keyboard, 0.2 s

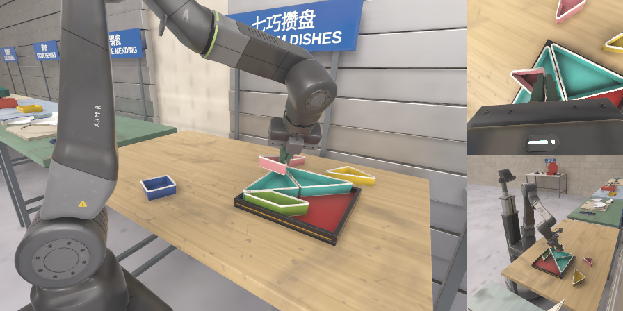R 132 224 596, -6 84 54, 100 9 -3, 3. Base. Camera 320, 0 34 94, 100 0 0

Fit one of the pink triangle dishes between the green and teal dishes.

> d19 f2 s38 q7 x3
